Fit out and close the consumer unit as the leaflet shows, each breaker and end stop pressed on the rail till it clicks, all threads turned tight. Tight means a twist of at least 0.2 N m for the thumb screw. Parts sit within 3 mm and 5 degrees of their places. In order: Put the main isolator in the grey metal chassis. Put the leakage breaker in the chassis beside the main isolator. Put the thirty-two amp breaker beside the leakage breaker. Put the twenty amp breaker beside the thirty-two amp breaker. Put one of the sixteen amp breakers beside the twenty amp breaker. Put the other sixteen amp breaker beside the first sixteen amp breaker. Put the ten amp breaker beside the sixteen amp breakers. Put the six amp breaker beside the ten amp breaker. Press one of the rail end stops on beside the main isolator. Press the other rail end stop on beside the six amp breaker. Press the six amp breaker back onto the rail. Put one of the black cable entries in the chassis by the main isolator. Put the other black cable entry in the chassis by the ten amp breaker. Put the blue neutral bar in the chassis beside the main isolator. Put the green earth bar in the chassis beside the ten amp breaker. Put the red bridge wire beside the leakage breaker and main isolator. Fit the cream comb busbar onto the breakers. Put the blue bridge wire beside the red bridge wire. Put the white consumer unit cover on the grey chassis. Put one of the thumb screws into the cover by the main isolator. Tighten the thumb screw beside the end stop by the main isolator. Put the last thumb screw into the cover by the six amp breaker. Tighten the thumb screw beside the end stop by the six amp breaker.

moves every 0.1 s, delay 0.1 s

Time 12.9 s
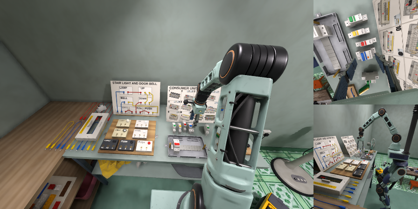C541 R567649372500600500506500600065e551523306

R499500499500500500500
hold
R500500500
hold
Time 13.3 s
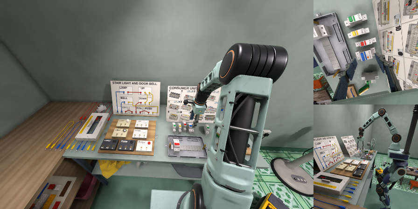C541 R567649372500600500506500600065e551523306

R499503501
R499505501500500500496
R498510501
R498514501
R499517500
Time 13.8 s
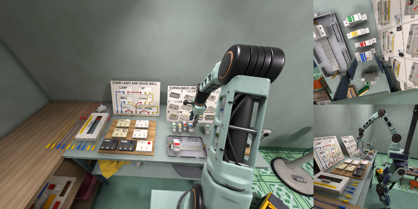C541 R566652373500600500506500600061e551525309

R500517500
R500513500
R500509500
R500504500
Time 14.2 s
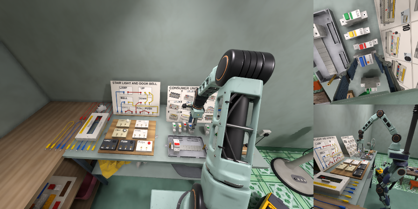C541 R566659373500600500506500600061e552528311

hold
hold
R500500500500500500472
hold
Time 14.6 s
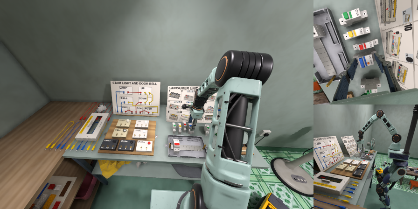C541 R566660373500600500506500600061e552528312

hold
hold
hold
hold
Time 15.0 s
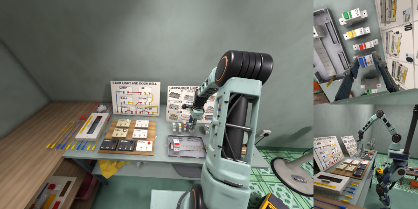C541 R566660373500600500506500600044e552528312

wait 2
R500497500
R500492499
R502482495500501499500
R503473489501501498500
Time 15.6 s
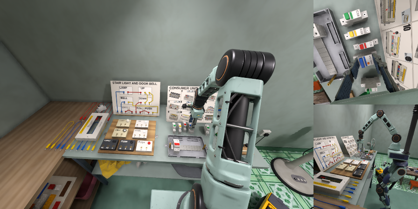C541 R566657372500600500506500600044e552527311

R501467478500501498500
R497465469500502499500
R487472462499501500500
R477482457498500501500
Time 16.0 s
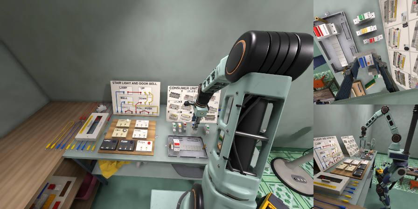C541 R565643361503600502509498600044e548517298

R468491456499499502500
R464496457499499503500
R466501460
R471507467
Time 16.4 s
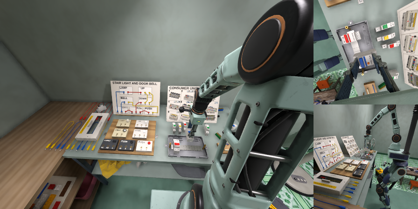C541 R550640340500600501508499600044e540507279

R480515479500500500500
R489521489
R496523496
R499523499
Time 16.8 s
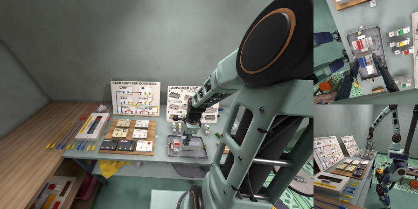C541 R544647334500600501508499600044e539507279

R500517500
R500511500
hold
R500501499
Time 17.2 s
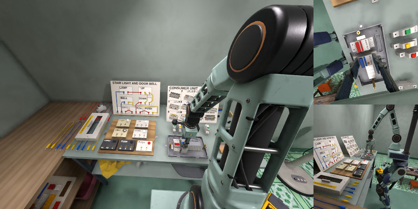C541 R544654334500600501508499600044e540510287

hold
hold
R499500501
R497501501
R495503501
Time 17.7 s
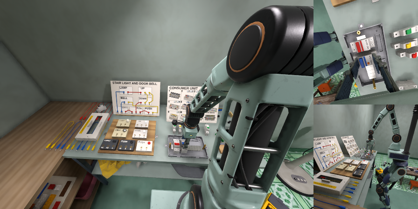C541 R544654334500600501508499600044e540510287

R495504501
R497505500
R498505500
R499506500
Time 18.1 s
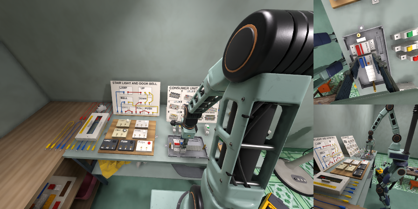C541 R542656335500600501508499600044e540511289

R499506500
R500505500
R500507500
R500508500
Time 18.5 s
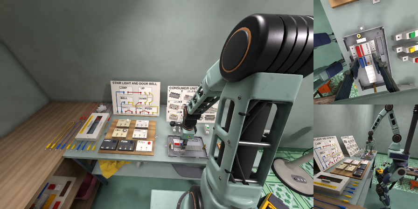C541 R541658335500600501508499600044e540512291

hold
R501508500
hold
hold
R500504500
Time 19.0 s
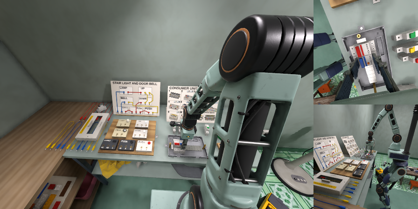C541 R541658335500600501508499600044e540512292

R500501500500500500511
R500500500
hold
hold
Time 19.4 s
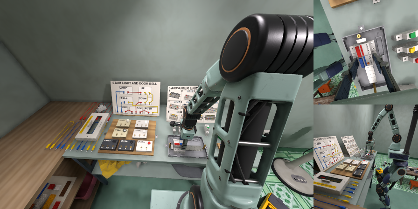C541 R541658335500600500508499600055e540512291

R500499500
R500496500
R500491500
R500483500
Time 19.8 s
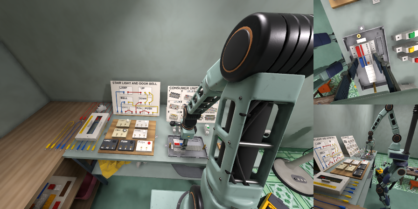C541 R541656335500600501508499600055e540511289

R500476502
R503473509
R507475519500500500504
R512484533
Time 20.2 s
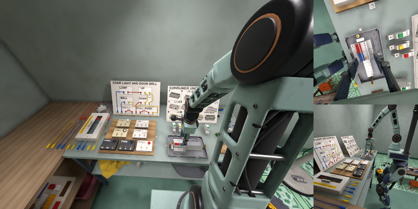C541 R543645339500600501508499600057e539508282

R516492546499500500505e505511527
R519499553e506517537
R518503554
R518509550
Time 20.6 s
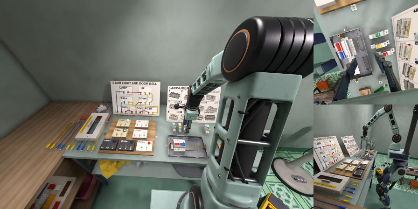C541 R551643361500600499508501600062e543515296

R516513544501500500503
R512513533
R507511521
R503506509
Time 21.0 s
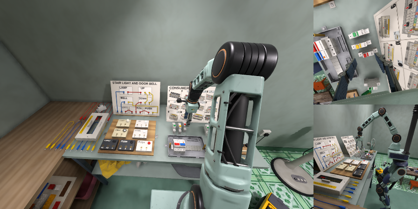C541 R556648374499600499507501600065e546522307

R501502503
hold
hold
R499502500500500500497
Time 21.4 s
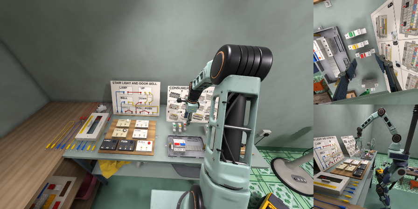C541 R556649376500600500507500600065e547524309

R499505500500500500496
R499511500
R499515499
R499517500
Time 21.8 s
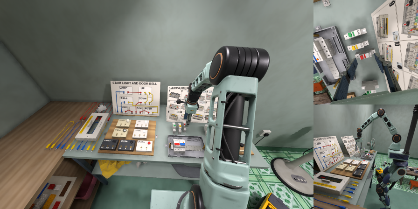C541 R556654376500600500508500600061e547526311

R499517500
R500514500
R500508500
R500504500
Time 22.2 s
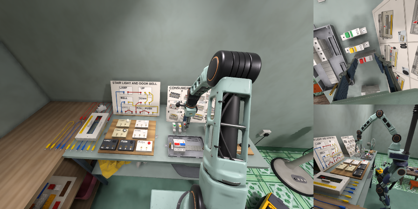C541 R556659376500600500508500600061e547528313

hold
hold
R500499500500500500472
hold
